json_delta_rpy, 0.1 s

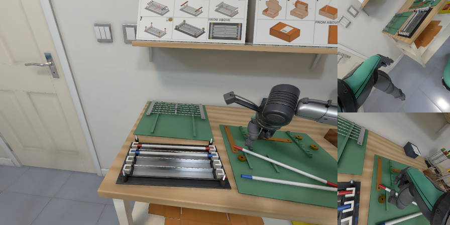R 554 -323 892, 6 1 -100, 76 -65 4, 8, tips 17 30 106, 18 63 108, 6 43 74, -10 40 66, -21 39 60. L 305 387 1010, 0 0 -100, -86 51 1, 96, tips 15 12 123, 21 -106 124, 4 -106 125, -13 -107 122, -28 -104 102. Base. Head -6 14. Camera 216 -9 1201, 87 -10 -49, -10 -99 3

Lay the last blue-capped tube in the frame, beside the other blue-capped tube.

{"right": {"position": {"x": -19.6, "y": -14.4, "z": 0.3}, "rotation": {"roll": -0.5, "pitch": 0.1, "yaw": 3.4}, "grip": 0.09}}
